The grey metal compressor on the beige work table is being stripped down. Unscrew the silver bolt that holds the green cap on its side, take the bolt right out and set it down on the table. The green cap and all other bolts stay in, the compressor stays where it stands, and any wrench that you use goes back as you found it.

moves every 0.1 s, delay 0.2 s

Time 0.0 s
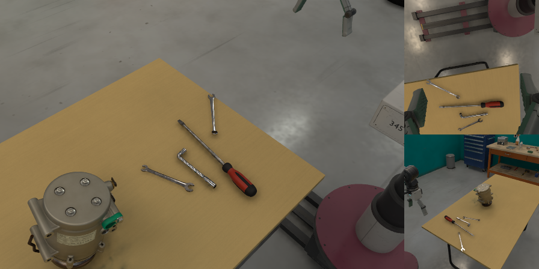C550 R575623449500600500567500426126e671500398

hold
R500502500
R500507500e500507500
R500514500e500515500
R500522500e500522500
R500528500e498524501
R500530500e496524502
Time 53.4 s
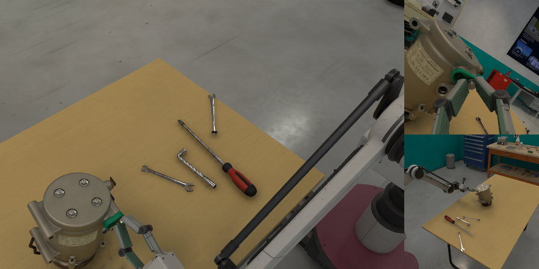C550 R461664330438486577564434539020e584605340

R500499500497500503500
R500500500485497518500
R500500500471493536500
R500500500461491549500
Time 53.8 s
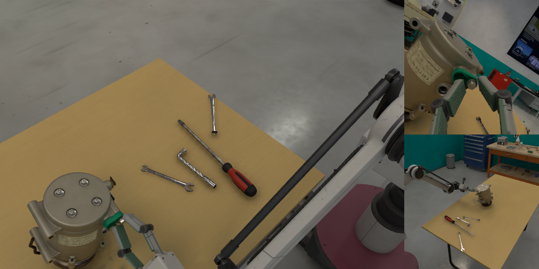C550 R461664330439486578568441544022e584605340

R500500500458490553500
R500500500457490554500
R500500500457490554500
R500500500457491553500
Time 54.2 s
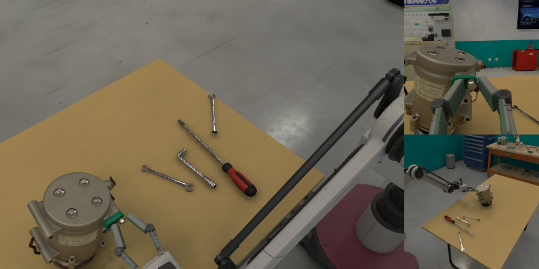C550 R461664330438486577577507563022e584605340

R500500500457491553500
R500500500457490553500
R500500500457490554500
R500500500457490554500
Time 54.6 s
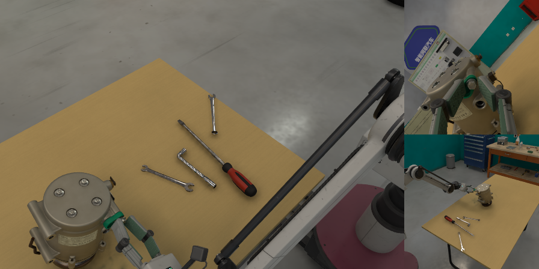C550 R461664330438486577531586540022e584605340

R500500500457491554500
R500500500457491554500
R500500500457490553500
R500500500457490553500
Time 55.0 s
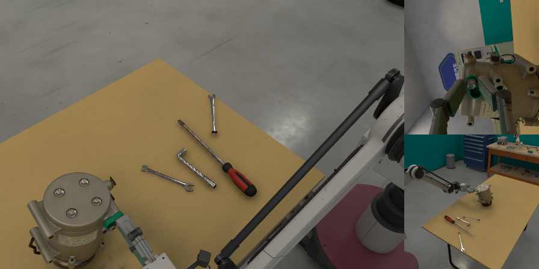C550 R461664330439486578464593489022e584605340

R500500500457490554500
R500500500457490554500
R500500500457490554500
R500500500457490553500
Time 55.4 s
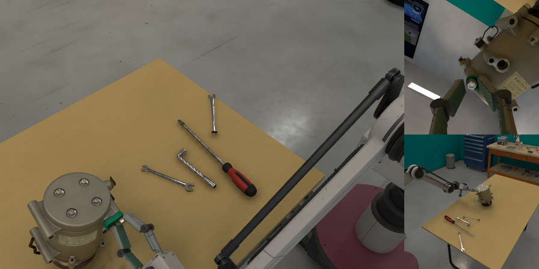C550 R461664330438486578426543449022e584605340

R500500500457490553500
R500500500457490554500
R500500500457491554500
R500500500457491554500
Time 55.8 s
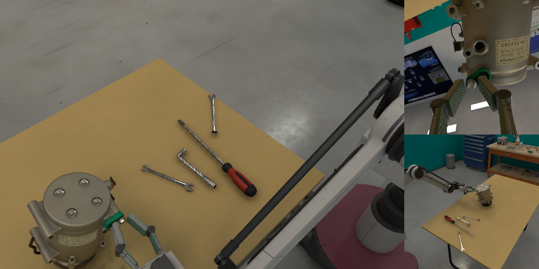C550 R461664330438486577432460439022e584604340

R500500500460491550500
R500500500472493535500
hold
R500500500496499505500
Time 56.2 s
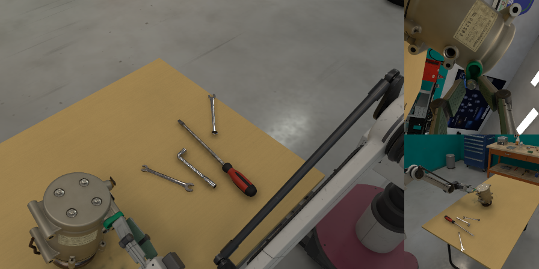C550 R461664330439486578484406470022e584605340

hold
hold
hold
R501500500500500500486
